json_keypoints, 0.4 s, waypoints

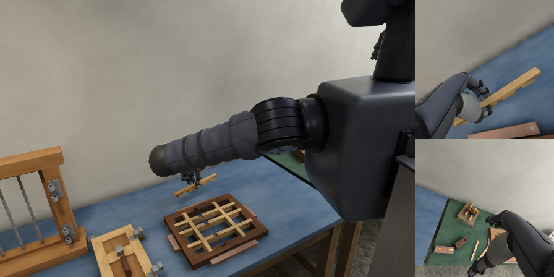R 461 -311 1485, 0 0 -100, 100 0 0, 96, tips 15 -12 123, 21 106 124, 4 106 125, -13 107 122, -28 104 102. L 583 382 966, 0 -1 -100, -84 -54 0, 11, tips 15 -32 125, 24 -58 126, 6 -58 126, -10 -41 61, -22 -40 55. Base. Camera -445 432 1653, 90 -10 -41, -13 -99 -4
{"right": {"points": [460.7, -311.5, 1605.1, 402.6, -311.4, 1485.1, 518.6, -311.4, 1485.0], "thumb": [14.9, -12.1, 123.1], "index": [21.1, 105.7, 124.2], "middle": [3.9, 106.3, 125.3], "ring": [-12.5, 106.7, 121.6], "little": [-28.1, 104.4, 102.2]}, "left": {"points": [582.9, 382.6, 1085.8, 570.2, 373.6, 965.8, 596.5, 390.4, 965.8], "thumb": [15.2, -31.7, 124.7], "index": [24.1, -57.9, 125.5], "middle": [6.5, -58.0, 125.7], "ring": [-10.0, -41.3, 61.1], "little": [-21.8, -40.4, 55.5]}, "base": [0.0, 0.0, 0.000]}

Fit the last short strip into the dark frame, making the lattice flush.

{"right": {"points": [460.4, -311.5, 1605.2, 402.4, -311.3, 1485.2, 518.4, -311.4, 1485.3], "thumb": [14.9, -12.0, 123.1]}, "left": {"points": [501.5, 393.5, 1086.3, 496.4, 383.7, 966.4, 506.3, 401.1, 966.2], "thumb": [15.9, -37.0, 123.6], "index": [23.6, -55.3, 124.7], "middle": [6.3, -55.1, 124.6], "ring": [-10.5, -40.6, 61.4], "little": [-21.5, -40.4, 55.4]}}
